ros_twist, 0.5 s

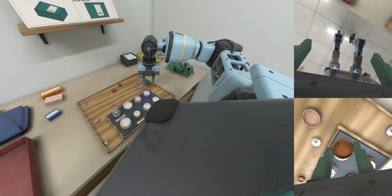R 410 -480 83, 1 1 -100, -88 -48 -1, 37. L 345 122 320, 0 0 -100, 0 -100 0, 110. Base. Head -60 45. Camera 179 -70 437, 36 -61 -71, -86 -51 0

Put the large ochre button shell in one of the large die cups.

right_twist: {linear: {x: 0.040, y: 0.217, z: 0.001}, angular: {x: -0.01, y: 0.00, z: 0.43}}
right_gripper: {position: 0.034}
left_twist: {linear: {x: 0.000, y: 0.000, z: 0.000}, angular: {x: 0.00, y: 0.00, z: 0.00}}
left_gripper: {position: 0.110}
cmd_vel: {linear: {x: 0.000, y: 0.000}, angular: {z: 0.000}}
head: {pan: 0.00, tilt: 0.00}
